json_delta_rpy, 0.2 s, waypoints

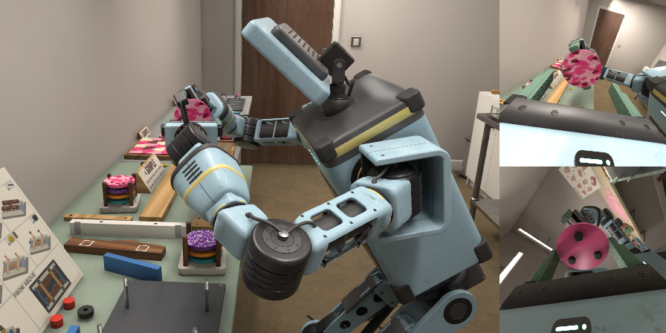R 475 -86 338, 0 100 -1, -51 -1 -86, 91. L 473 -12 339, -1 -100 -1, -100 1 0, 104. Base. Camera 448 1102 604, -10 -94 -32, -100 10 2

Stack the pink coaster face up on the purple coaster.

{"right": {"position": {"x": -1.5, "y": 12.2, "z": 1.1}, "rotation": {"roll": 0.3, "pitch": -0.1, "yaw": 0.1}, "grip": 0.74}, "left": {"position": {"x": 0.4, "y": -11.4, "z": 1.5}, "rotation": {"roll": -0.5, "pitch": 0.4, "yaw": 0.1}}, "base": {"forward": -0.2, "left": -0.1, "turn_left": 0.0}}
